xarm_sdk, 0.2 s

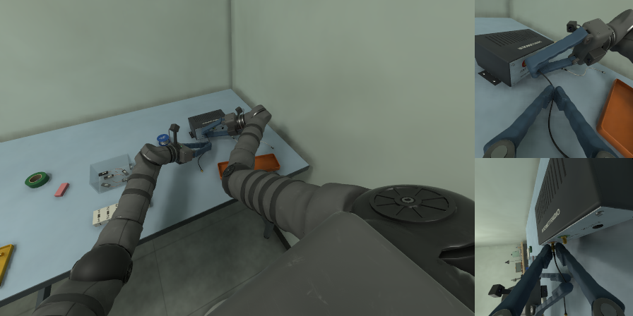R 713 -293 47, 59 71 -39, -5 -45 -89, 7. L 652 -268 27, 21 -89 -40, -95 -29 14, 0. Camera 87 -44 577, 57 -38 -72, -56 -83 0
right.set_servo_cartesian([713.1, -293.2, 46.9, -113.6, -13.1, -34.1])
right.set_gripper_position(46)
left.set_servo_cartesian([651.6, -268.2, 26.9, 160.8, -64.6, -55.6])
left.set_gripper_position(0)

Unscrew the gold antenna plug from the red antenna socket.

right.set_servo_cartesian([712.9, -293.0, 46.8, -119.3, -15.6, -32.7])
right.set_gripper_position(29)
left.set_servo_cartesian([651.4, -268.1, 26.8, 160.9, -64.6, -55.6])
left.set_gripper_position(2)
